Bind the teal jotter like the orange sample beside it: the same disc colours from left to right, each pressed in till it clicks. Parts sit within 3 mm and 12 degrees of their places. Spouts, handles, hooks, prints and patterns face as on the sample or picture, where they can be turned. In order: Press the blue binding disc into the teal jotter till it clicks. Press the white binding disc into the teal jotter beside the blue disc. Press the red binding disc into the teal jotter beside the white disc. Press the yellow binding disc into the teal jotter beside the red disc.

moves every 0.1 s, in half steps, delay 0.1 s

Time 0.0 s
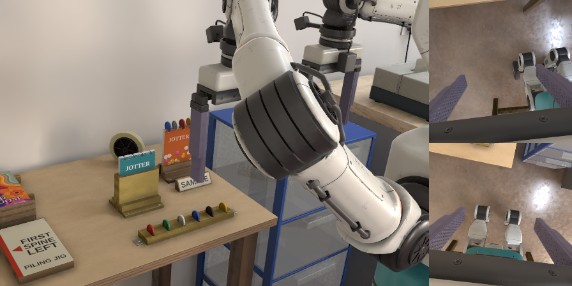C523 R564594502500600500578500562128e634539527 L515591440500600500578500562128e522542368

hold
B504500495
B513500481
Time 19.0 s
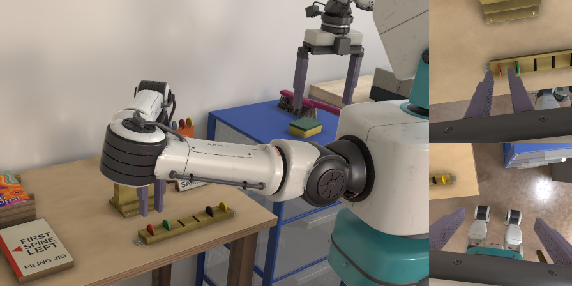C523 R572594540500600500593500538128e646539544 L477649496501600500581499559026e477577421

hold
hold
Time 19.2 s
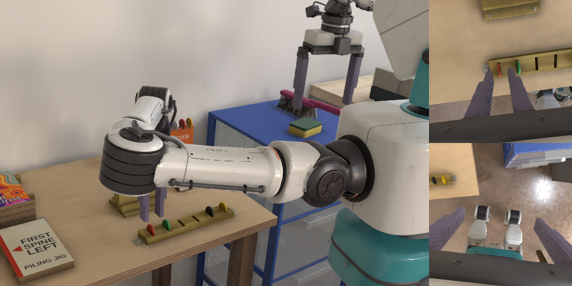C523 R572594540500600500593500538128e646539544 L477651495501600500581499559026e477580420

hold
hold
L499510499
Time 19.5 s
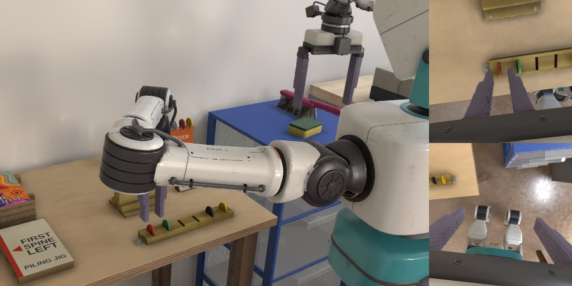C523 R572594540500600500593500538128e646539544 L477651495500600500581500559026e477579420

L499522499
L499530499
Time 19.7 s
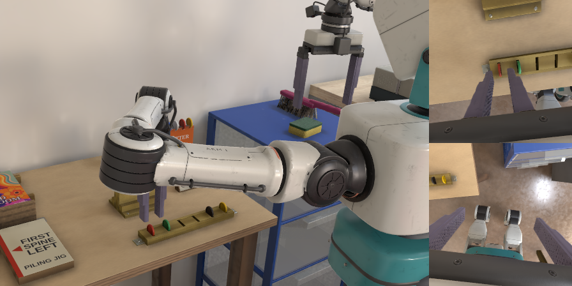C523 R572594540500600500593500538128e646539544 L477652495501600500581500559026e477580420

L500532500
L500528500501500501500
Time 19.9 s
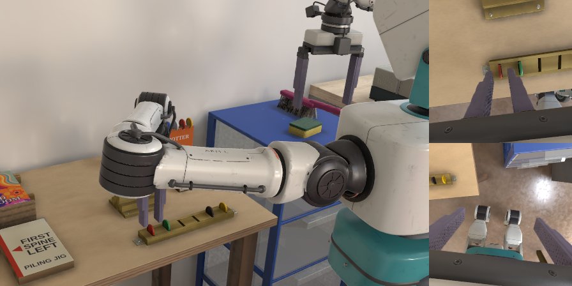C523 R572594540500600500593500538128e646539544 L477655495501600500581500559026e477581420

L501522499
L500512500
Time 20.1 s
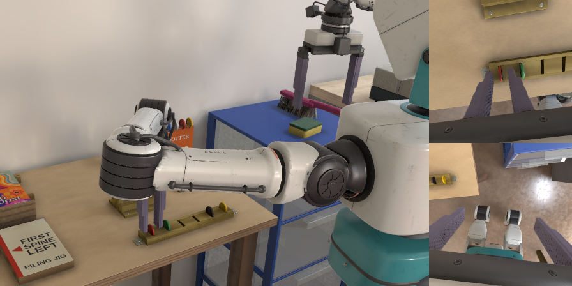C523 R572594540500600500593500538128e646539544 L477658495500600500581500559026e477583420

hold
hold
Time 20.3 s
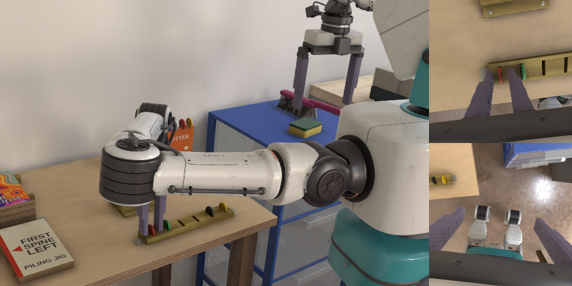C523 R572594540500600500593500538128e646539544 L477660494500600500581500559026e477584419

L499500499499500501474
hold
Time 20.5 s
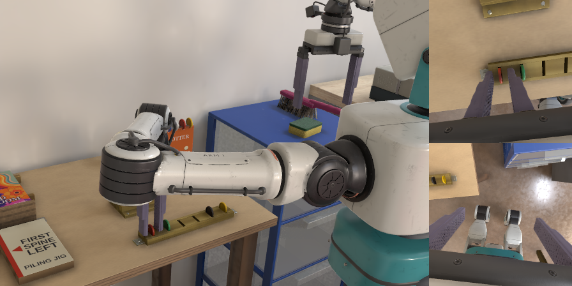C523 R572594540500600500593500538128e646539544 L477660495500600500581500559026e477584419

L500500500500500500500
hold
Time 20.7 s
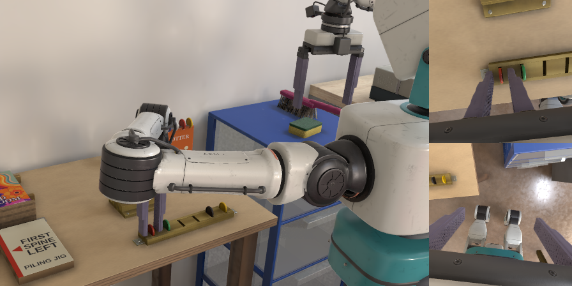C523 R572594540500600500593500538128e646539544 L477660494499600500581501559026e477583420

hold
hold
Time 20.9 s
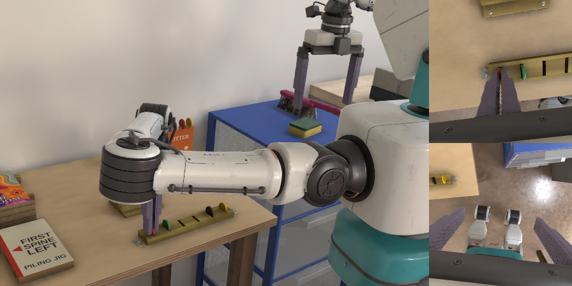C523 R572594540500600500593500538128e646539544 L477660494500600500581500559004e477584420

L500498500
L500480500
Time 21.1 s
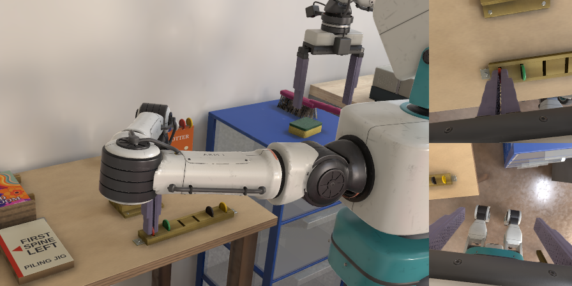C523 R572594540500600500593500538128e646539544 L477660494500600500581500559003e477584420

L499458501
L496440510
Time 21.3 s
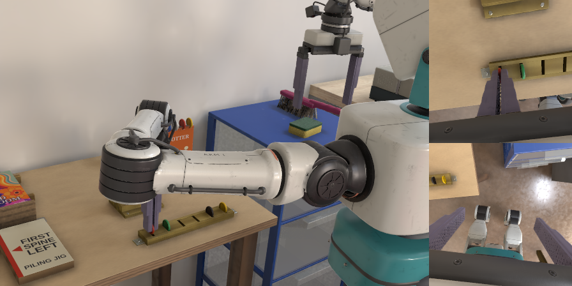C523 R572594540500600500593500538128e646539544 L477657495500600500581500559003e477584419

L495430520
L491416533
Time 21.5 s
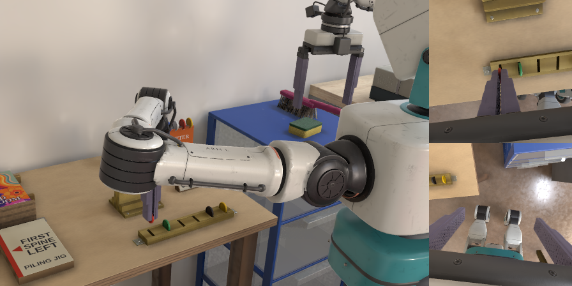C523 R572594540500600500593500538128e646539544 L476650496500600500581500559003e477579420

L486406544
L486404553
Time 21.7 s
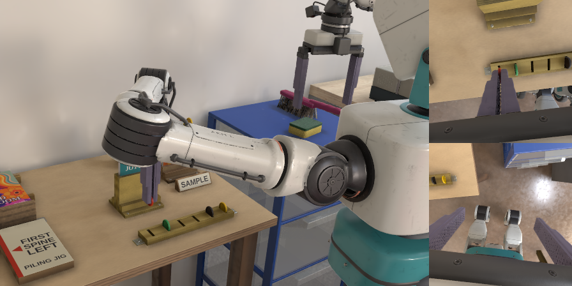C523 R572594540500600500593500538128e646539544 L475640500500600500581500559003e478570424

L484408559
L480416569
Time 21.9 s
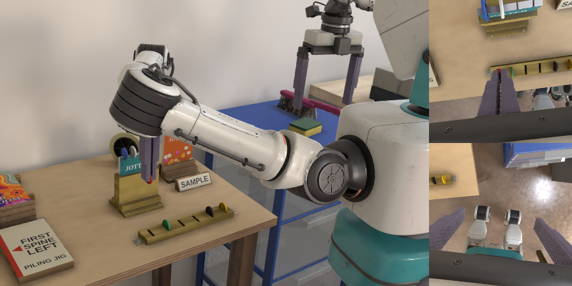C523 R572594540500600500593500538128e646539544 L474629506500600500581500559003e480561430

L478430580
L475456589
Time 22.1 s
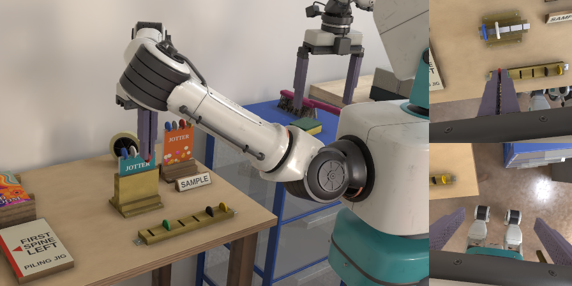C523 R572594540500600500593500538128e646539544 L471620514500600500581500559003e483553438

L475482589
L480508566
